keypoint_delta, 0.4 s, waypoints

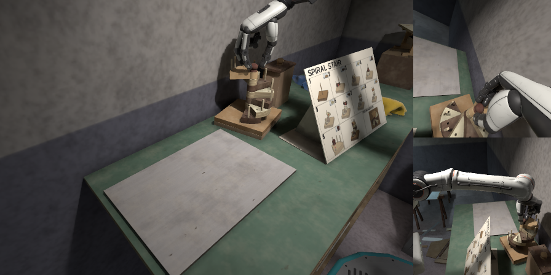R 168 260 843, 1 100 1, -100 1 -8, 26, tips 21 42 177, 34 89 178, 9 91 178, -14 57 94, -30 56 84. Base. Camera 1349, 0 56 83, 100 1 0

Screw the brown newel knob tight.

R500503503479501501521501492t501509498i499494499m500495498r500501498l501500499 B500500500
